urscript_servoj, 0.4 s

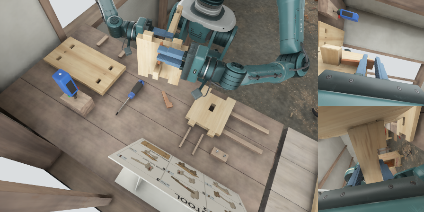R joints 42 47 -67 105 150 -52 -6, 349 -15 249, -25 97 -1, -1 -1 -100, 44. L joints 37 37 -39 101 123 -42 26, 492 30 340, 19 -98 1, 1 1 100, 21. Torso joints 478. Base. Camera 835 196 750, -42 -19 -89, -51 86 6
servoj([0.7401, 0.8201, -1.1683, 1.8257, 2.6222, -0.9060, -0.1050]) # right
rq_move(154) # right
servoj([0.6531, 0.6445, -0.6726, 1.7643, 2.1507, -0.7407, 0.4489]) # left
rq_move(206) # left
set_torso([0.478])
set_base([0.000, 0.000, 0.0000])

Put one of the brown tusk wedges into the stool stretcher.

servoj([0.7380, 0.8201, -1.1648, 1.8281, 2.6225, -0.9060, -0.1143]) # right
rq_move(177) # right
servoj([0.6331, 0.6375, -0.6690, 1.7581, 2.1520, -0.7462, 0.4242]) # left
rq_move(255) # left
